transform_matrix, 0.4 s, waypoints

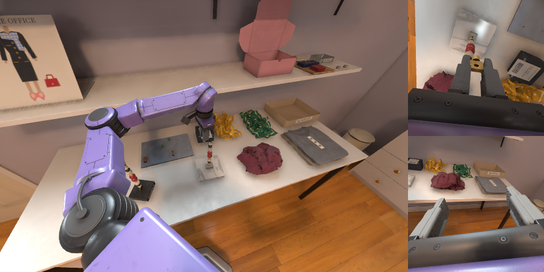R 316 -460 1159, 84 53 -12, 53 -76 38, 94. L 492 297 1091, 0 0 -100, 53 85 0, 21. Head 34 45. Camera 117 45 1543, 59 40 -71, 56 -83 0
right matrix: -0.111 0.531 0.840 0.316 0.385 -0.756 0.529 -0.460 0.916 0.383 -0.121 1.159; gripper: 0.094
left matrix: -0.850 0.527 -0.005 0.492 0.527 0.850 -0.001 0.297 0.003 -0.004 -1.000 1.091; gripper: 0.021
head: 0.593 0.785

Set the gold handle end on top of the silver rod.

right matrix: -0.112 0.532 0.839 0.317 0.385 -0.755 0.530 -0.460 0.916 0.383 -0.121 1.159
left matrix: -0.946 0.323 -0.005 0.526 0.323 0.947 0.000 0.267 0.005 -0.001 -1.000 1.090; gripper: 0.000
